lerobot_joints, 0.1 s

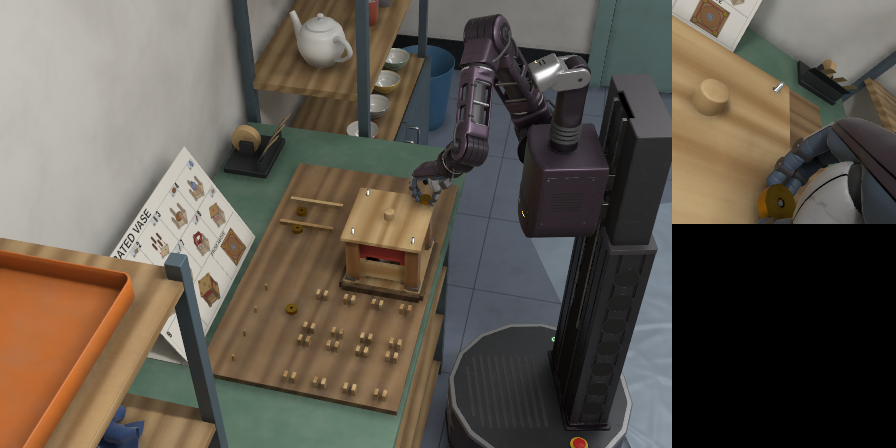R joints 154 -1 -117 119 117 -74 134, 352 33 189, 0 0 -100, 79 -62 1, 21, tips 11 23 104, 20 55 105, 5 57 106, -9 36 47, -18 35 43. Torso joints 546. Base. Camera 490 1536 1468, 3 -74 -67, -100 -1 -4
{"j1.pos": 154.2, "j2.pos": -1.0, "j3.pos": -116.6, "j4.pos": 119.2, "j5.pos": 117.1, "j6.pos": -74.5, "j7.pos": 134.1, "grip.pos": 26, "thumb_x.pos": 11.4, "thumb_y.pos": 22.5, "thumb_z.pos": 104.5, "index_x.pos": 20.3, "index_y.pos": 55.3, "index_z.pos": 105.3, "middle_x.pos": 5.4, "middle_y.pos": 57.3, "middle_z.pos": 105.6, "ring_x.pos": -8.9, "ring_y.pos": 35.7, "ring_z.pos": 46.7, "little_x.pos": -18.4, "little_y.pos": 35.1, "little_z.pos": 42.9, "t1.pos": 545.7, "forward.pos": 0.0, "left.pos": 0.0, "turn_left.pos": 0.0}

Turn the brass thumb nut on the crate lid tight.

{"j1.pos": 153.9, "j2.pos": 0.8, "j3.pos": -115.9, "j4.pos": 121.6, "j5.pos": 113.6, "j6.pos": -72.5, "j7.pos": 131.5, "grip.pos": 39, "thumb_x.pos": 12.4, "thumb_y.pos": 16.5, "thumb_z.pos": 104.5, "index_x.pos": 20.3, "index_y.pos": 61.3, "index_z.pos": 105.3, "middle_x.pos": 5.4, "middle_y.pos": 62.3, "middle_z.pos": 105.6, "ring_x.pos": -8.9, "ring_y.pos": 35.7, "ring_z.pos": 47.7, "little_x.pos": -17.8, "little_y.pos": 34.2, "little_z.pos": 43.5, "t1.pos": 545.7, "forward.pos": 0.0, "left.pos": 0.1, "turn_left.pos": 0.0}
